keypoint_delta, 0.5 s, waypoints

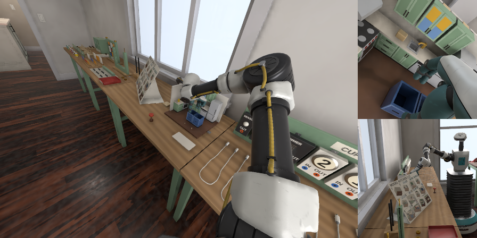R 148 394 637, -1 100 1, 72 0 69, 60, tips 15 9 124, 23 84 125, 7 85 125, -10 40 66, -21 39 59. Base. Head -45 30. Camera 503, 8 61 79, 99 -13 0

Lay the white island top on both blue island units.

R489499460489500490509500509t500493500i500507500m500507500r500500500l500500500
